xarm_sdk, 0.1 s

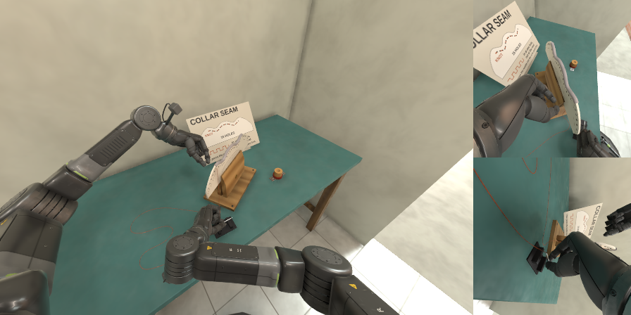R 391 157 40, 51 -52 -68, 72 70 0, 0, tips 15 40 124, 16 54 126, 6 43 71, -10 40 63, -21 40 57. L 517 246 191, -32 -56 -76, -95 19 26, 0, tips 15 -36 124, 16 -58 125, 6 -44 74, -10 -40 66, -22 -39 60. Base. Head 14 35. Camera 122 25 579, 74 20 -65, 25 -97 -2
right.set_servo_cartesian([390.9, 157.3, 40.3, 179.9, 47.3, 134.3])
right.set_gripper_position(0)
right.move_thumb(15.2, 40.0, 124.5)
right.move_index(16.4, 53.8, 125.7)
right.move_middle(6.0, 43.3, 71.0)
right.move_ring(-9.7, 40.3, 63.2)
right.move_little(-21.0, 39.7, 56.9)
left.set_servo_cartesian([516.7, 245.5, 190.8, 161.1, -36.6, -89.9])
left.set_gripper_position(2)
left.move_thumb(15.3, -35.5, 124.0)
left.move_index(15.9, -57.9, 125.4)
left.move_middle(6.2, -43.6, 74.4)
left.move_ring(-10.0, -40.3, 66.2)
left.move_little(-21.7, -38.8, 59.9)
base.move(0.0, 0.0, 0.0)
head.move(14.3, 35.4)

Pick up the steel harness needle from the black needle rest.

right.set_servo_cartesian([390.2, 162.5, 46.4, 178.0, 44.4, 135.9])
right.move_thumb(15.9, 44.7, 123.0)
right.move_index(17.1, 49.2, 124.2)
right.move_middle(6.0, 43.2, 71.6)
right.move_ring(-9.7, 40.4, 63.4)
right.move_little(-21.4, 39.8, 57.5)
left.set_gripper_position(4)
left.move_thumb(15.2, -34.7, 124.6)
left.move_index(15.9, -58.4, 125.6)
left.move_middle(6.2, -44.2, 74.4)
left.move_ring(-10.1, -40.3, 66.7)
left.move_little(-21.4, -38.8, 60.0)
base.move(-0.1, -0.1, 0.0)
